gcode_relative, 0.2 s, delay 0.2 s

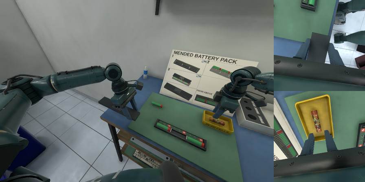R 517 -261 74, 1 0 -100, -97 24 -1, 28. L 400 127 90, -10 -36 -93, -97 25 1, 47. Base. Camera 112 23 467, 75 21 -63, 27 -96 0

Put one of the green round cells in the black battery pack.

T1 G91 G1 X5.5 Y45.4 Z-2.6
T2 G91 G1 X0.0 Y0.0 Z0.0 A0.0 B0.0 C0.0 S37.0
